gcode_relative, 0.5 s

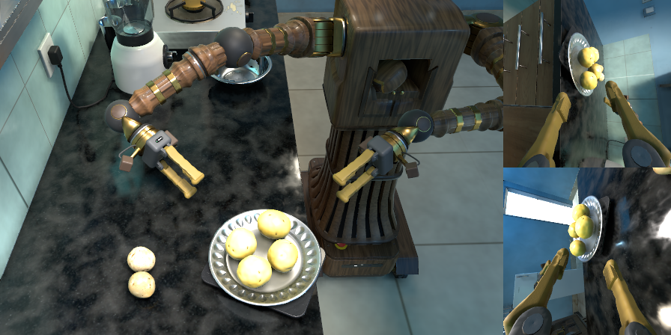R 535 -556 107, 58 71 -41, -28 -30 -91, 59. L 554 -234 108, 52 -79 -32, 19 -26 95, 60. Camera 1179 -449 825, -69 2 -72, 3 100 0

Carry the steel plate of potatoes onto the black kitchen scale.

T1 G91 G1 X0.9 Y0.4 Z0.7
T2 G91 G1 X0.4 Y0.8 Z-1.2
